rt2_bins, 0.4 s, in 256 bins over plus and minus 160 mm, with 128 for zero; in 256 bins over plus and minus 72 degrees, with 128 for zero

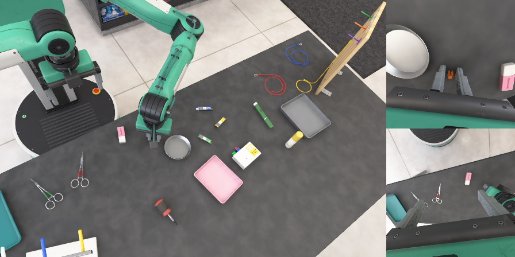R 493 86 270, 0 0 -100, 0 100 0, 110. L 596 265 12, 0 1 -100, -60 -80 0, 22. Camera 986 69 920, -35 33 -88, 49 86 13

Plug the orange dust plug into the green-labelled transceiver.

0 128 128 128 128 128 128 0 128 127 129 128 128 128 214
